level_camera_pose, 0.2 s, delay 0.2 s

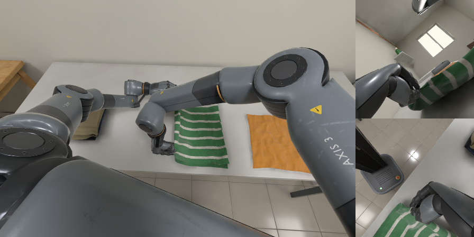R -19 601 230, 71 70 -4, -70 71 4, 0, tips 16 46 120, 24 58 124, 6 58 124, -13 54 121. L -9 602 510, 76 64 -3, -64 77 4, 0, tips 18 -42 121, 24 -58 125, 6 -56 123, -13 -52 121. Base. Head 21 57. Camera 1486, 0 84 54, 100 0 0
R495650307571570496430571504000t500500500i500500500m500500500r500500500 L498650378576564497436577504000t500500500i500500500m500500500r500500500 B500500500 E500500

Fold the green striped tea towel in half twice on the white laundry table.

R487656308568573497427568504000t504518491i499485494m500493497 L490656378573568498432573504000t503479490i499515493m500506497r500499500
